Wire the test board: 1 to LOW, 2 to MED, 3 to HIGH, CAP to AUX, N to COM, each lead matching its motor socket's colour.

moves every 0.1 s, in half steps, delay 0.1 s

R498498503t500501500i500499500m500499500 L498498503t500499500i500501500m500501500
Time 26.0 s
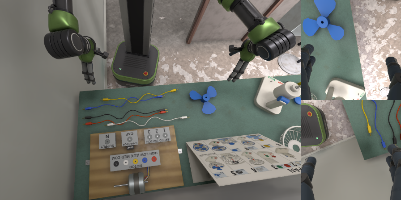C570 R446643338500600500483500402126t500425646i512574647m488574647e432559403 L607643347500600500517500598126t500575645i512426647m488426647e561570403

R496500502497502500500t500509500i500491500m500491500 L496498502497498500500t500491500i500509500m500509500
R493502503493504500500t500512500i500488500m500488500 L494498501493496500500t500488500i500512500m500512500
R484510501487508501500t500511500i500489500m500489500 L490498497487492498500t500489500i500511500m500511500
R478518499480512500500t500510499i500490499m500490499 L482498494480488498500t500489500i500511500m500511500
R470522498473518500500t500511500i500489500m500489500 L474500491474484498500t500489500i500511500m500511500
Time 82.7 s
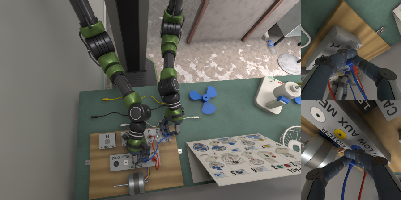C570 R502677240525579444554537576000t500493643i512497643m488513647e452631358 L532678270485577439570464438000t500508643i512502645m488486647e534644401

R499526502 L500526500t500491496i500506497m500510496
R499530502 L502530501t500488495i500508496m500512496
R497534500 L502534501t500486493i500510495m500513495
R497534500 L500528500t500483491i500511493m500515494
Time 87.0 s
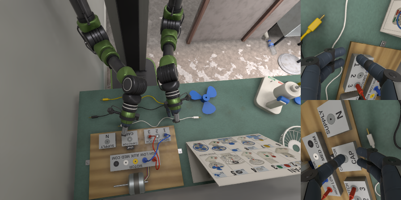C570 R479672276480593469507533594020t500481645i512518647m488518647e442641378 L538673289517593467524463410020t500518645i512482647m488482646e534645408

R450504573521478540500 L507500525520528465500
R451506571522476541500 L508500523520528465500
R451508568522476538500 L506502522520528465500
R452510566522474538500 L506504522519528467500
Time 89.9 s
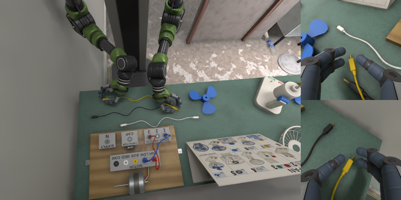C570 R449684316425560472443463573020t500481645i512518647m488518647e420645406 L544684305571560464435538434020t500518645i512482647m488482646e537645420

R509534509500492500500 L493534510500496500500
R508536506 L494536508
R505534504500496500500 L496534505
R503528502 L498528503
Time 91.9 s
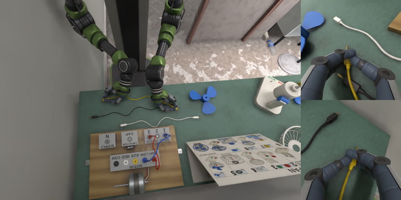C570 R451691317426559469440463571000t500494641i512499642m488514646e420644406 L543691306572559465436538433000t500505642i512500643m488486646e537645420

hold
hold
R498506503501504496500 L504510505499496504500
R497502500499506494500 L504506505500490507500
R498496496497510488500 L505498504498482513500
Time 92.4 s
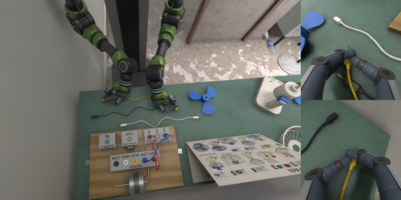C570 R451691317426560469440463571000t500494641i512499642m488514646e420645406 L543691306572560465437537432000t500505643i512500643m488486647e537645420

R497490490495514484500m500479491 L504490501495476516500
R497482483492518480500 L504478498492468521500m500523490
R498474479491522479500t500511495i500493497m500480492 L502468494490464525500
R500468476490524476500t500505498i500497499m500485494 L500462493488460526500t500488494i500506497m500520491
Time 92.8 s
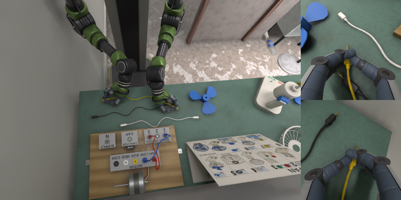C570 R450689315429565473443470577000t500494641i512499642m488514646e420645406 L544689306571565473443530423000t500505643i512500643m488486647e536645418

R500466473489526475500t500501501i500501501m500489496 L499460494488458526500t500494498i500501500m500515494
R499466470487526473500 L498462496488458526500t500496499i500499500m500513495
R499466467485526472500t500503499i500499500 L496462495486458527500
R499468464487526471500t500506498 L495464496486458527500t500494498
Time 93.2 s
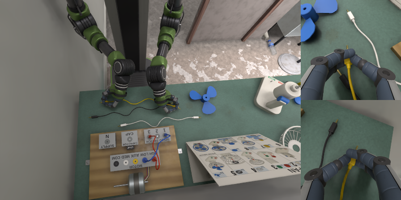C570 R451684310436574479451482585000t500491643i512500644m488513646e423645404 L544683305565574484459517411000t500507644i512498644m488486647e535645414

R501468461487526471500 L495464496486458527500
R502468460487526471500 L494464495484460525500
R500468458485526472500i500498499m500489496 L492464497484460525500
R502468457485526472500 L491466499484460525500
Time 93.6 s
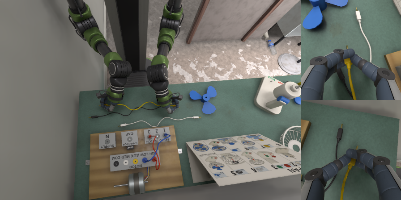C570 R451680304446582482463495593000t500491643i512500644m488513646e425645401 L543678304556582492479505402000t500507644i512498644m488486647e534645410

R500470456487526471500 L490466497484460525500
R501472454487524471500 L488468496481460526500
R502472452487524471500 L486470495481460526500
R502472450484524471500 L485470494480460525500
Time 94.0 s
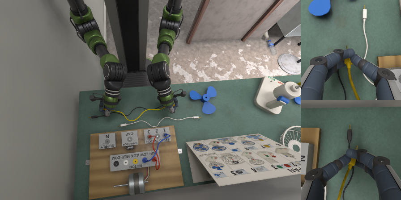C570 R452675297457589483476507597000t500492643i512500644m488514647e428645397 L541673304546589495501494400000t500507644i512498644m488486647e533645407

R503472448484524471500 L482472494478462526500
R503476448484524471500 L481474496478462526500
R503476448485522469500 L477474494478464526500
R501476447485522469500 L476476492477464525500
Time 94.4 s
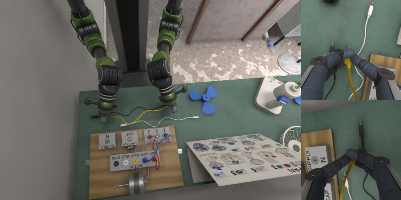C570 R452671288470593480492518598000t500492643i512500644m488514647e430644392 L538669302533594492524484404000t500507644i512498644m488486647e533644404

R503476445483522468500 L473476490476464527500
R503478445483522468500 L471480489476466527500
R504480444483520468500 L468480487473466527500
R504482444482520470500 L465484484473468527500
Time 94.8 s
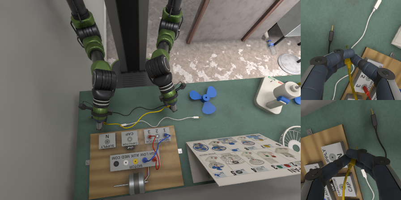C570 R453668279484596475507526596000t500492643i512500644m488514647e432644387 L533665300522596485545477414000t500507644i512498644m488486647e532644403

R504484444483520468500 L461486482472468529500
R505484442483518468500 L458490480472470529500
R505486442482518467500 L455492477472470529500
R505488442482518467500 L452496475472472529500
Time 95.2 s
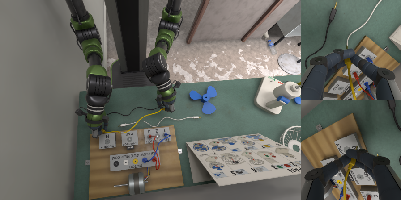C570 R455665269497595468523532592000t500492643i512500644m488514647e432643382 L527663297510596473563472427000t500507644i512498644m488486647e532644403

R504488444482518467500 L447498471471472531500
R504492444482516467500 L440504464471474531500
R505492442482516467500 L432506458469478529500
R506496440483514468500 L421512448474484526500
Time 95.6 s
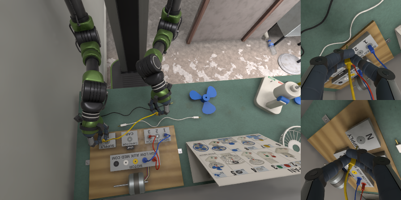C570 R456664259511590459537535586000t500492643i512500644m488514647e433642378 L518663291500591458577473442000t500507644i512498644m488486647e531644402

R508500434483514468500 L412518437476490522500
R509504430485512472500 L402524424483498517500
R510506428488510476500 L397530421489504512500
R509508433488508482500 L401528421495510506500t500493497i500503499m500515494
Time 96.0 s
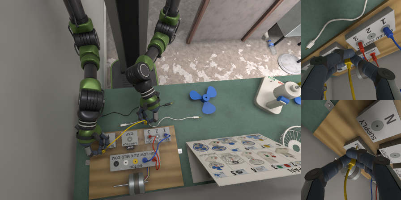C570 R457664248522584450550534580000t500492643i512500644m488514647e433641373 L504666280493585447583476450000t500507644i512498644m488486647e528643397

R510508438492506487500 L413526430498512503500t500490495i500505498m500517493
R509508450494504491500 L433522446t500488494i500507497m500518492
R508508461 L453516463499508502500t500485492i500508496m500520491
R505504476 L472508480t500484491i500509495m500522490
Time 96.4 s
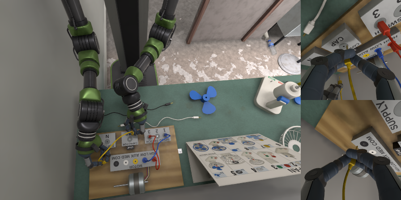C570 R459666238527580446555533577000t500492643i512500644m488514647e434638366 L490671269488584447581477446000t500506644i512500643m488486647e521639386

Lt500489495i500505498m500518492
R501498498 Lt500495498i500500501m500514494
hold
Li500501500
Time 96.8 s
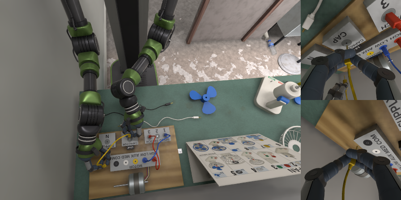C570 R460666236527580446555533577000t500492643i512500644m488514647e434637364 L487672267487584447580477445000t500507644i512499644m488486647e519638383

Li500501499m500513495
hold
hold
R503498502
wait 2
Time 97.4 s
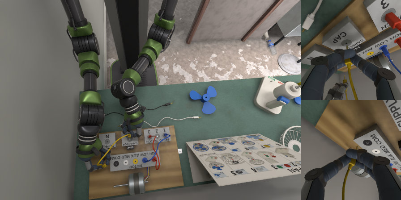C570 R460666236527579446555533577000t500492643i512500644m488514647e434637364 L488672267487584447580477445000t500507644i512499644m488486647e519638383

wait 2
L499504502
L500510500
L497514498
L496514495
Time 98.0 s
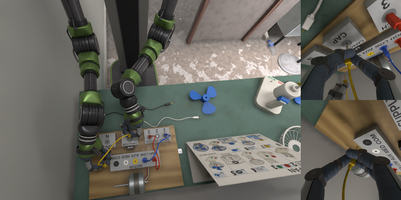C570 R460666236527580446555533577000t500492643i512500644m488514647e435637364 L487672267487584447580477445000t500507644i512499644m488486647e519638383

L496512492
L496512492
L497510493502500501500
L501510496503500502500
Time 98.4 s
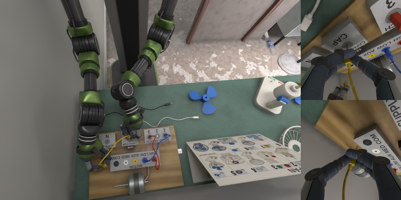C570 R460666236527580446555533577000t500492643i512500644m488514647e435637364 L487675265487584447580477444000t500507644i512499644m488486647e519638382

L502510497506500505500
L506510499508500506500
L504506501507500507500
hold
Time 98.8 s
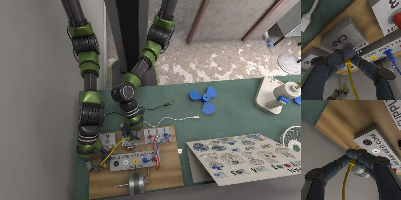C570 R460666236527579446555533577000t500492643i512500644m488514647e435637364 L487677264485585450580481444000t500507644i512499644m488486647e519637380

Lt500491496i500503498m500515493
Lt500489495i500505498m500517493
Lt500487494i500507497m500519492
Lt500484492i500508496m500521491
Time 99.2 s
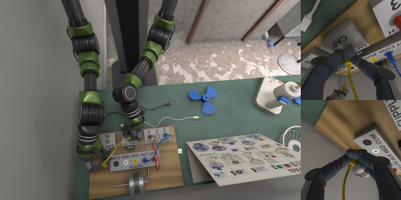C570 R460666236527579446555533577000t500492643i512500644m488514647e435637364 L487677264483585451581483444000t500507644i512500643m488486647e519637380

L500506503t500481490i500510494m500523489
L500514503
L500522503m500524489
L502528504
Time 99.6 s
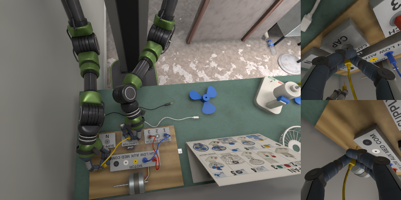C570 R460666236527579446555533577000t500492643i512500644m488514647e435637364 L487677264483585451581483444000t500506643i512501643m488486647e519637380

L502532504501500498500
L502536504
R500500500 L502536504
L502532504
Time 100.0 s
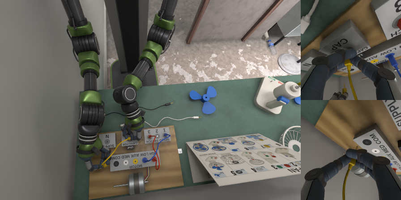C570 R460666236527579446555533577000t500492643i512500644m488514647e435637363 L487679264483585450581483444000t500506643i512501642m488487647e519637380

L503520507t500481489m500522491
L503506507
L503498507
hold
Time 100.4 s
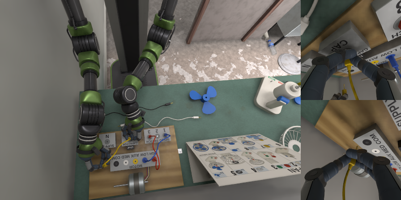C570 R460666236527579446555533577000t500492643i512500644m488514647e435637363 L487680264483585450581483444000t500506643i512501642m488487647e519637380

hold
hold
hold
hold
